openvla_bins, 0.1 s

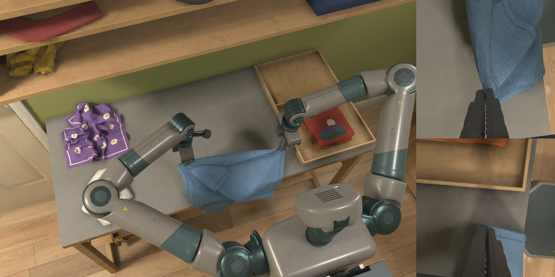R 300 34 1470, 1 49 87, 25 84 -48, 3. L -85 89 1419, 1 50 86, 25 84 -49, 4. Base. Camera 2191, -1 -49 -87

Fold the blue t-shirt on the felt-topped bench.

125 123 137 128 128 128 1 125 123 139 128 128 128 4 128 128 128
